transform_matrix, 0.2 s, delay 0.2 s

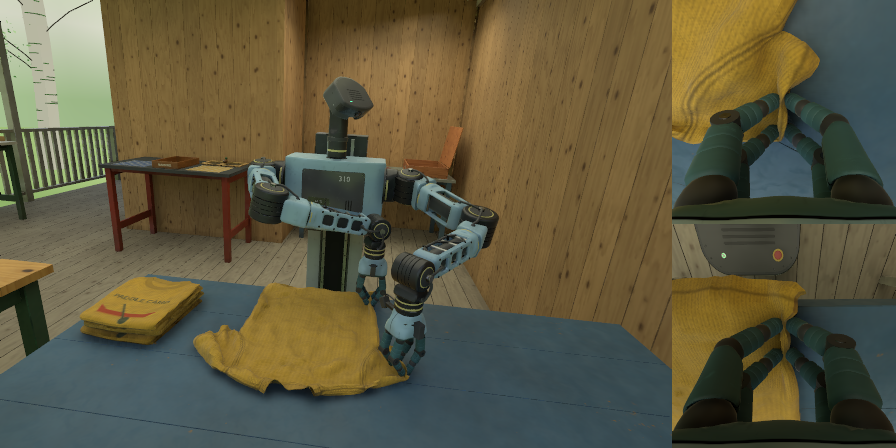R 244 147 17, 0 0 -100, 0 100 0, 1, tips 19 -8 132, 19 9 132, -19 9 133, -19 -9 133. L 529 222 17, 0 0 -100, -57 82 0, 1, tips 19 7 133, 19 -10 132, -19 -11 132, -19 6 133. Base. Camera 1216 129 533, -95 -10 -29, -12 99 6
right matrix: -1.000 -0.003 0.003 0.244 -0.003 1.000 0.002 0.147 -0.003 0.002 -1.000 0.017; gripper: 0.001; thumb: 0.019 -0.008 0.132; index: 0.019 0.009 0.132; middle: -0.019 0.009 0.133; ring: -0.019 -0.009 0.133
left matrix: -0.822 -0.570 0.002 0.529 -0.570 0.822 -0.002 0.222 -0.001 -0.003 -1.000 0.017; gripper: 0.001; thumb: 0.019 0.007 0.133; index: 0.019 -0.010 0.132; middle: -0.019 -0.011 0.132; ring: -0.019 0.006 0.133
base: 0.000 0.000 0.000

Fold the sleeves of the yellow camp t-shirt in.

right matrix: -1.000 -0.005 0.001 0.244 -0.005 1.000 0.002 0.146 -0.001 0.002 -1.000 0.015; gripper: 0.000; thumb: 0.019 0.026 0.108; index: 0.019 -0.036 0.092; middle: -0.019 -0.038 0.091; ring: -0.019 0.036 0.093
left matrix: -0.822 -0.570 0.000 0.530 -0.570 0.822 0.002 0.221 -0.001 0.002 -1.000 0.014; gripper: 0.000; thumb: 0.019 -0.024 0.112; index: 0.019 0.030 0.101; middle: -0.019 0.029 0.101; ring: -0.019 -0.036 0.097
